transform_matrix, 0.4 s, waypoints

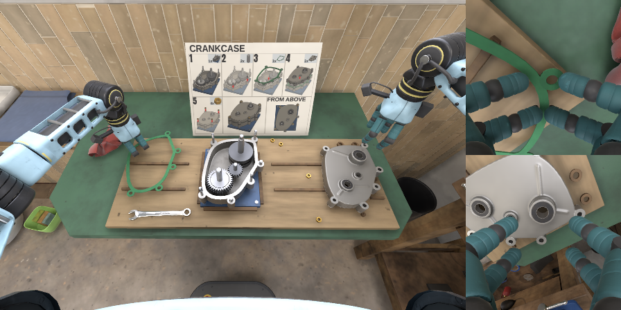R 498 -381 169, 0 0 -100, 86 -51 0, 48, tips 19 -32 131, 19 32 131, -19 32 131, -19 -32 131. L 558 323 27, 0 0 -100, 74 68 0, 23, tips 19 20 108, 19 -19 107, -19 -8 109, -19 9 109. Base. Head 0 55. Camera 127 0 606, 57 0 -82, 0 -100 0
right matrix: 0.513 0.859 -0.004 0.498 0.859 -0.513 0.000 -0.381 -0.002 -0.003 -1.000 0.169; gripper: 0.048; thumb: 0.019 -0.032 0.131; index: 0.019 0.032 0.131; middle: -0.019 0.032 0.131; ring: -0.019 -0.032 0.131
left matrix: -0.676 0.737 0.004 0.558 0.737 0.676 -0.001 0.323 -0.003 0.003 -1.000 0.027; gripper: 0.023; thumb: 0.019 0.020 0.108; index: 0.019 -0.019 0.107; middle: -0.019 -0.008 0.109; ring: -0.019 0.009 0.109
base: 0.000 0.000 0.000
head: 0.000 0.961

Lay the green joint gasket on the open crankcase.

left matrix: -0.667 0.745 -0.002 0.557 0.745 0.667 0.000 0.318 0.002 -0.002 -1.000 0.145; gripper: 0.008; thumb: 0.019 0.018 0.107; index: 0.019 -0.017 0.106; middle: -0.019 -0.002 0.105; ring: -0.019 0.003 0.105
head: 0.002 0.961
